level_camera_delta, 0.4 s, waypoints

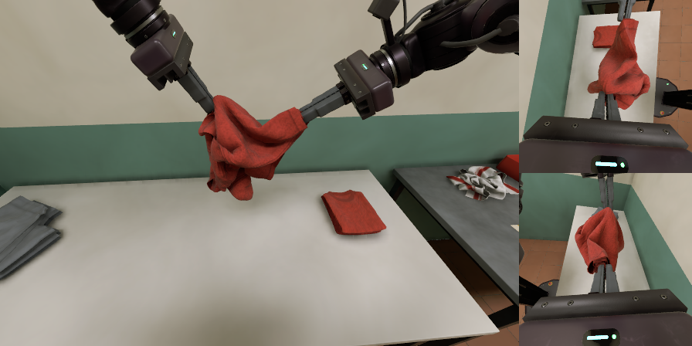R 88 145 350, -82 57 8, -6 -22 97, 2. L -92 126 353, 43 87 24, 11 21 -97, 3. Base. Head 3 39. Camera 659, 0 63 77, 100 0 0

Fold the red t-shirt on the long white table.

R500478504495503492498 L499493502501501496497 B500500500 E499501
